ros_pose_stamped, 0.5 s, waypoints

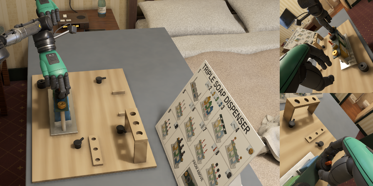R 498 -49 146, 0 0 -100, 31 -95 0, 27, tips 15 25 124, 24 66 125, 6 68 125, -10 42 56, -22 42 51. L 472 281 202, 13 -26 -96, -16 94 -28, 20, tips 15 -29 125, 24 -64 125, 6 -64 126, -10 -40 66, -21 -39 59. Base. Camera 483 -1174 902, 20 80 -56, 98 -22 4
right_pose: {position: {x: 0.4977, y: -0.0494, z: 0.1463}, orientation: {x: -0.988, y: -0.155, z: -0.001, w: 0.002}}
right_gripper: {position: 0.0269}
right_thumb: {thumb_x: 0.0147, thumb_y: 0.0253, thumb_z: 0.1240}
right_index: {index_x: 0.0236, index_y: 0.0665, index_z: 0.1251}
right_middle: {middle_x: 0.0057, middle_y: 0.0681, middle_z: 0.1253}
right_ring: {ring_x: -0.0104, ring_y: 0.0423, ring_z: 0.0560}
right_little: {little_x: -0.0219, little_y: 0.0417, little_z: 0.0510}
left_pose: {position: {x: 0.4718, y: 0.2813, z: 0.2016}, orientation: {x: -0.090, y: 0.985, z: -0.139, w: 0.051}}
left_gripper: {position: 0.0203}
left_thumb: {thumb_x: 0.0151, thumb_y: -0.0291, thumb_z: 0.1246}
left_index: {index_x: 0.0241, index_y: -0.0644, index_z: 0.1253}
left_middle: {middle_x: 0.0062, middle_y: -0.0644, middle_z: 0.1258}
left_ring: {ring_x: -0.0100, ring_y: -0.0400, ring_z: 0.0660}
left_little: {little_x: -0.0211, little_y: -0.0393, little_z: 0.0592}
base: {forward: 0.0000, left: 0.0000, turn_left: 0.000}

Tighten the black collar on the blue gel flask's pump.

right_pose: {position: {x: 0.4976, y: -0.0502, z: 0.1457}, orientation: {x: -0.968, y: 0.251, z: 0.002, w: 0.001}}
right_gripper: {position: 0.0122}
right_thumb: {thumb_x: 0.0167, thumb_y: 0.0400, thumb_z: 0.1201}
right_index: {index_x: 0.0226, index_y: 0.0598, index_z: 0.1233}
right_middle: {middle_x: 0.0056, middle_y: 0.0592, middle_z: 0.1225}
right_ring: {ring_x: -0.0106, ring_y: 0.0426, ring_z: 0.0556}
right_little: {little_x: -0.0213, little_y: 0.0410, little_z: 0.0512}
left_pose: {position: {x: 0.4719, y: 0.2814, z: 0.2017}, orientation: {x: -0.090, y: 0.985, z: -0.140, w: 0.051}}
left_gripper: {position: 0.0201}
left_thumb: {thumb_x: 0.0151, thumb_y: -0.0289, thumb_z: 0.1246}
left_middle: {middle_x: 0.0062, middle_y: -0.0643, middle_z: 0.1258}
left_ring: {ring_x: -0.0100, ring_y: -0.0400, ring_z: 0.0662}
left_little: {little_x: -0.0216, little_y: -0.0393, little_z: 0.0587}
base: {forward: 0.0000, left: 0.0002, turn_left: 0.000}
